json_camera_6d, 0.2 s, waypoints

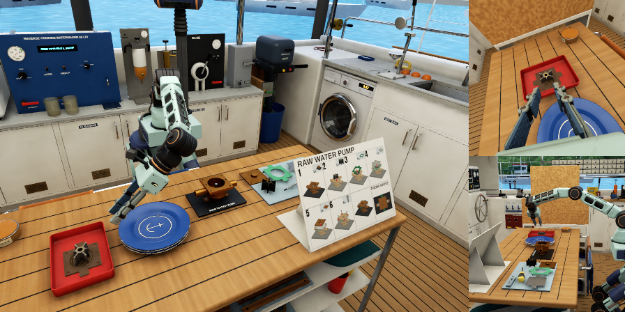R -339 164 878, -68 72 10, -38 -47 79, 34. Base. Camera 745, 5 -86 -50
{"arm": {"position": [-0.339, 0.164, 0.878], "rotation": [-0.622, -0.503, -0.601, -0.383, -0.474, 0.793], "gripper": 0.034}, "base": [0.000, 0.000, 0.000]}

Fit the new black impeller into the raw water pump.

{"arm": {"position": [-0.339, 0.164, 0.878], "rotation": [-0.621, -0.503, -0.601, -0.383, -0.474, 0.793], "gripper": 0.034}, "base": [0.002, 0.032, 0.000]}
